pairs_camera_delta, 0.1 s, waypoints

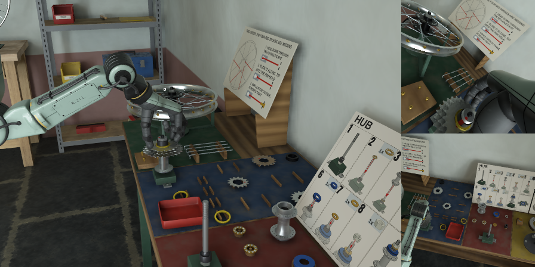R -110 15 1158, 1 91 42, 79 -26 55, 64, tips 19 14 149, 31 97 150, 8 97 150, -13 48 79. Base. Camera 586, -1 -92 -38

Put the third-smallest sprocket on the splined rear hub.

position x=+0 y=-1 z=+0 rotation rx=-0.2 ry=+0.4 rz=-0.4 grip=+1 thumb thumb_x=+0 thumb_y=+0 thumb_z=+0 index index_x=+0 index_y=+0 index_z=+0 middle middle_x=+0 middle_y=+0 middle_z=+0 ring ring_x=+0 ring_y=+0 ring_z=+0 | base forward=-1 left=+0 turn_left=+0.0
